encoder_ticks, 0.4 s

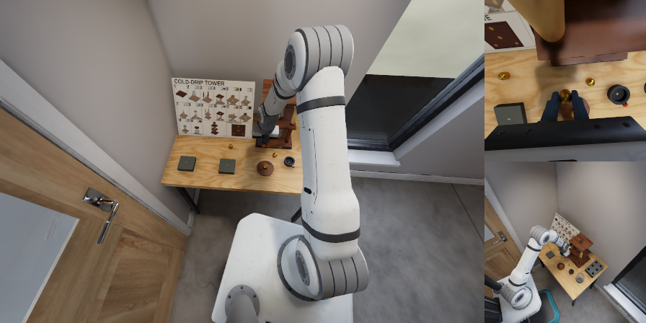R joints -25 45 109 -6 19 19, 546 220 114, 12 2 -99, 19 -98 0, 22. Torso joints 548. Camera -11 169 844, 50 14 -86, 27 -96 0
1762,2564,3287,1982,2263,2267,22,548

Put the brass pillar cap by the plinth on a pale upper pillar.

1758,2430,3300,2005,2386,2246,18,548
